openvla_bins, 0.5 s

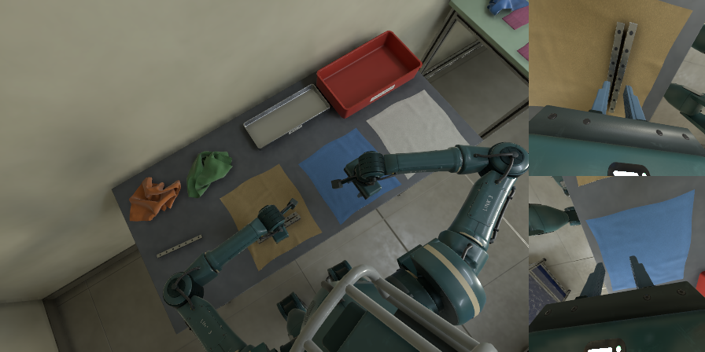R 293 36 1003, 8 30 95, -51 -81 30, 45. L 38 180 1074, 9 29 95, 50 81 -30, 25. Base. Camera 1133, -9 -30 -95

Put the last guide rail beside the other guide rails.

128 128 128 128 128 128 104 96 131 123 128 128 130 59 128 128 128
